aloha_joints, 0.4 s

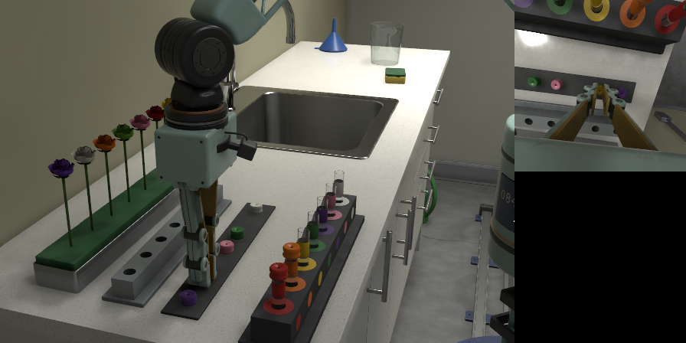R joints -12 51 79 0 50 51, 936 186 32, 0 0 -100, 64 77 0, 13. Torso joints 148. Base. Camera 1194 1057 562, -35 -86 -38, -93 37 0
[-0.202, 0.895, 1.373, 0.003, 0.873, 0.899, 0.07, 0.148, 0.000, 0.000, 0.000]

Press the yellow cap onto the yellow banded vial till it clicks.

[-0.206, 0.870, 1.376, 0.002, 0.895, 0.903, 0.04, 0.148, 0.000, 0.000, 0.000]
